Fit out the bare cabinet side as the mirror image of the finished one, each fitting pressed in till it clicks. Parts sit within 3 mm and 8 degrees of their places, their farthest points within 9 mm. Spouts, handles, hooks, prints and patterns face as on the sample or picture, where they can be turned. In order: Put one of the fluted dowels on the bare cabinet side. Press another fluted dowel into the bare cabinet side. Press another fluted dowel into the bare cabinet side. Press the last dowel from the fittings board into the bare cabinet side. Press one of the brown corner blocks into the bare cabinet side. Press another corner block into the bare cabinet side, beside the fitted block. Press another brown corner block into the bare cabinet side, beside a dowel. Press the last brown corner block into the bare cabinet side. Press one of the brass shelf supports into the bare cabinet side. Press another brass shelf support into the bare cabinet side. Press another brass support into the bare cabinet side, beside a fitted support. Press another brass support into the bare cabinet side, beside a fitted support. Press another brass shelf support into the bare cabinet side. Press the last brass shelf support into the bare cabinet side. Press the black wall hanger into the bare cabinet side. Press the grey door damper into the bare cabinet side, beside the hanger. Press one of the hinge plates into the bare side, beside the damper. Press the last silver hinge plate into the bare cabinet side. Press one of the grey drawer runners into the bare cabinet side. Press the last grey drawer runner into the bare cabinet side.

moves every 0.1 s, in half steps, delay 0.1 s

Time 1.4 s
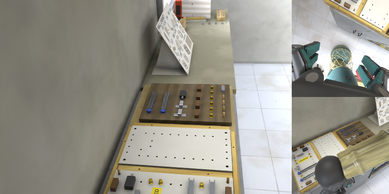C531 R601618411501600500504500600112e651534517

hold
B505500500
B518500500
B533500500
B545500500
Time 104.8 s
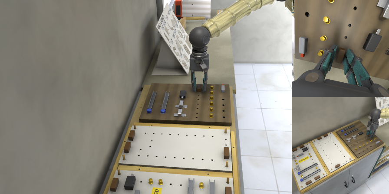C531 R544682561501600499402501519027e646596619

hold
R502496499
R502482499
R500468497e504496499
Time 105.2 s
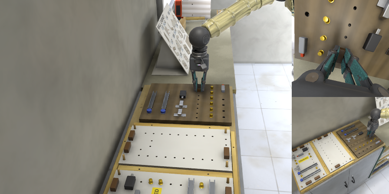C531 R544682561501600499402501519016e646596619

R501458492e503492498
R501458482e500484493
R504466462e491476484
R507476438e481470477
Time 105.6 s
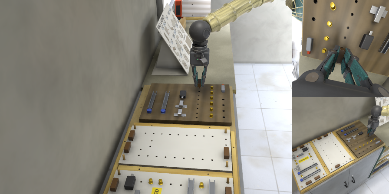C531 R545674560501600499402501519016e647593618

R509486414e470464470
R511494397e460460462
R514498391e454460457
R514498391e453460453
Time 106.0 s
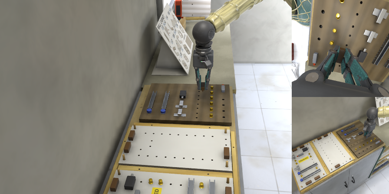C531 R547671542501600500402501519016e641585611

R514500391e452460448
R513500389e450462445
R513498389497498500500e449464441
R514500391e449464438
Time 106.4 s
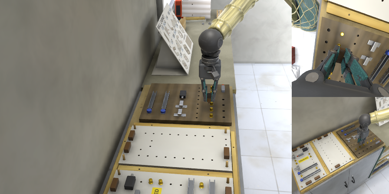C531 R549671519501600500402501519016e630576600

R514500391e449466434
R514500391e449468431
R514502391e450472425
R512504392e450474422
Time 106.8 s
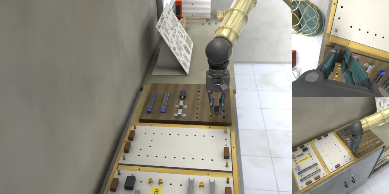C531 R552671495501600500402501518016e618568584

R510510403e454480427
R509516418e459488438
R506520441498498501500e466496453
R503524460e472500466
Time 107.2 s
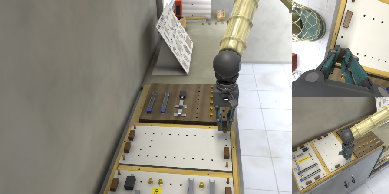C531 R555673474501600500402501518016e608563568

R502524476e480504480
R502520489
R500512497
hold
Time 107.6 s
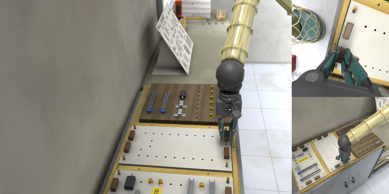C531 R555678468501600500402501518016e603563562

hold
hold
R500502500
R498506501
R499510498
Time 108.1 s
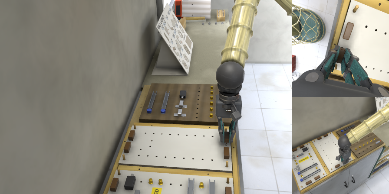C531 R555679468501600500402501518016e603564562

R499508498
R500508500
R500510500
R500516500
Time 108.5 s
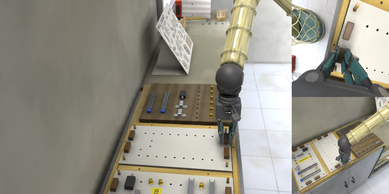C531 R555681468501600500402501518016e602564562

R500520500
R500526500
R500534500
R500536500
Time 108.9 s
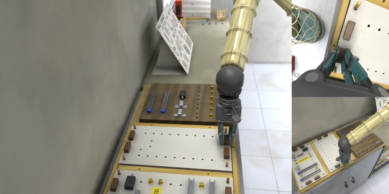C531 R555682468500600500402500518016e601564561

hold
R500524500e491514502
R500512500
R500502500
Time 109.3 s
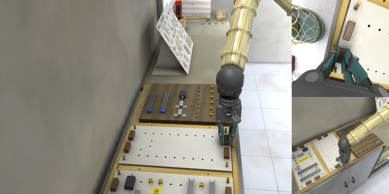C531 R555682468501600500402501518016e601565561

R500496500
R500494500
hold
hold
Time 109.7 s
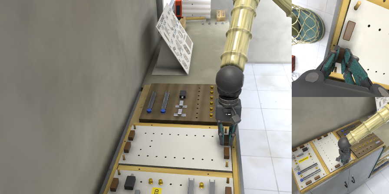C531 R555682468501600500402501518016e601565561

hold
R499496498500500500510
R500496500500500500509
hold
